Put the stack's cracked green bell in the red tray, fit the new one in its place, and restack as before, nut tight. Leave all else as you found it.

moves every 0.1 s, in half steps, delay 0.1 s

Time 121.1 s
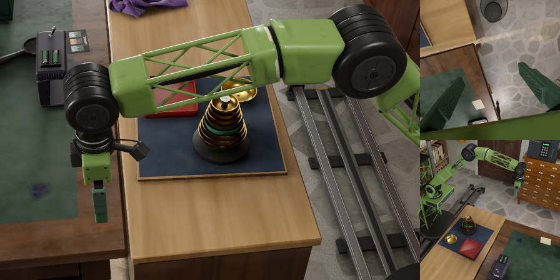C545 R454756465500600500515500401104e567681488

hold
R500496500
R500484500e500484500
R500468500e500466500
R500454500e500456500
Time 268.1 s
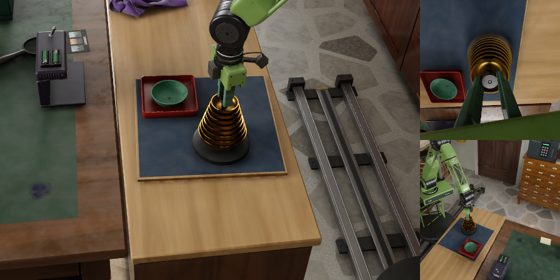C545 R517791569500600500527500404024e590640549

R500500500500582500500
R500500500500582500500
R500500500500582500500
R500500500500580500500
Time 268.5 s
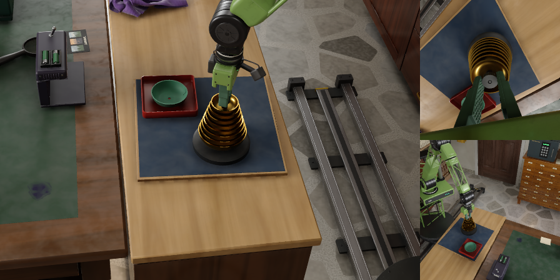C545 R517791569500600500466500406024e590640549

R500500500500580500500
R500500500500582500500
R500500500500582500500
R500500500500582500500
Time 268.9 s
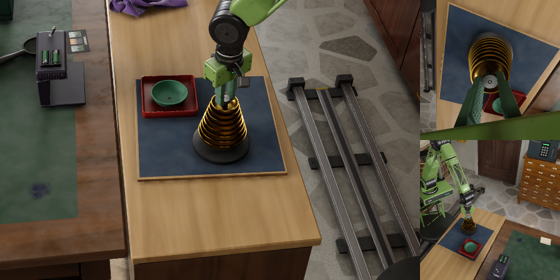C545 R517791569500600500418500443024e590640549

R500500500500582500500
R500500500500580500500
R500500500500580500500
R500500500500582500500
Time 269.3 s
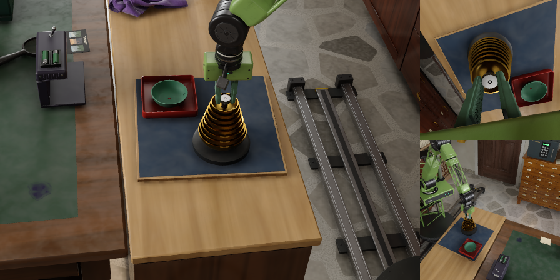C545 R517791569500600500400500500024e590640549

R500500500500582500500
R500500500500582500500
R500500500500582500500
R500500500500580500500
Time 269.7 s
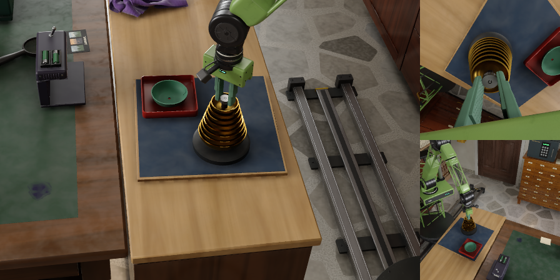C545 R517791569500600500419500559024e590640549

R500500500500580500500
R500500500500582500500
R500500500500580500500
R500500500500566500500
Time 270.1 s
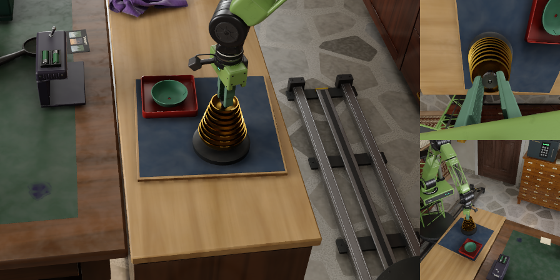C545 R517791569500600500467500595024e590640550

R500500500500548500500
R500500500500526500500
R500500500500510500500
hold
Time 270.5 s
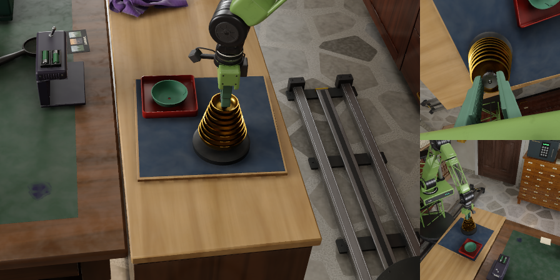C545 R517791569500600500497500600024e590640550

hold
R500500500500500500510
R500500500500500500508
hold
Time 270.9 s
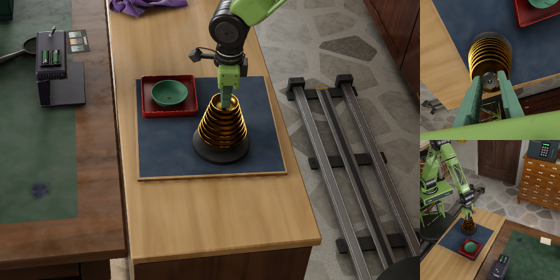C545 R517791569500600500498500600034e590640550

hold
R500498500500494500500
R500498500500478500500
R500500500500460500500
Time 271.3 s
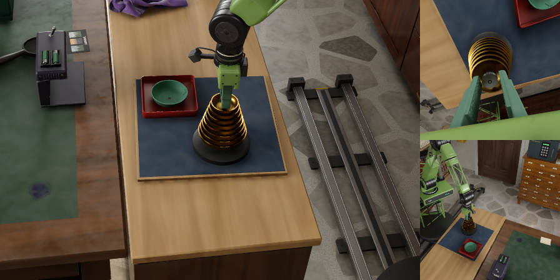C545 R517791569500600500494500600033e590640549

R500500500500440500500
R500500500500424500500
R500500500500420500500
R500500500500420500500
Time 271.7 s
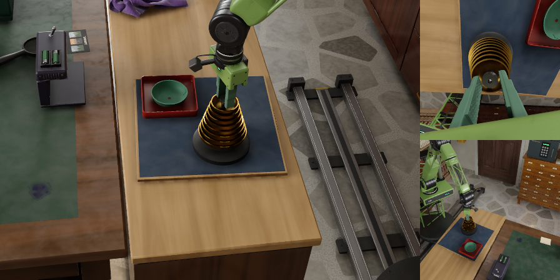C545 R517791569500600500448500586033e590640549

R500500500500418500500
R500500500500418500500
R500500500500420500500
R500500500500420500500
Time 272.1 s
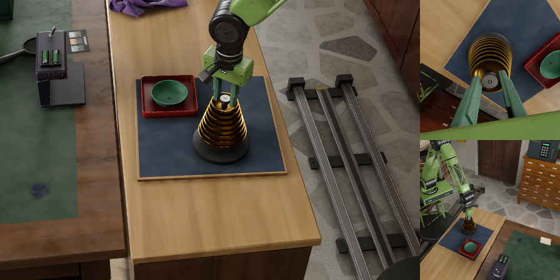C545 R517791569500600500408500540033e590640549

R500500500500418500500
R500500500500418500500
R500500500500418500500
R500500500500418500500
